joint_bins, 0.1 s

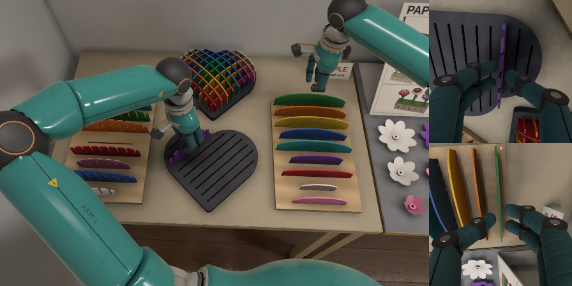R joints 133 35 -88 59 106 -89 46, 626 -26 125, 5 -1 -100, 99 9 5, 10, tips 0 -14 146, 12 13 147, -12 13 147. L joints -13 136 38 111 -55 66 90, 437 276 77, -6 -7 -100, 64 76 -9, 9, tips 0 14 145, 12 -12 147, -12 -13 147. Torso joints 354. Base. Camera 58 170 819, 46 5 -89, 12 -99 1

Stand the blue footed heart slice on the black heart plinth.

128 128 128 128 128 128 128 21 128 128 128 128 128 128 128 128 128 131 127 128 127 129 131 128 19 128 128 128 128 128 128 128 128 128 128 128 128 128
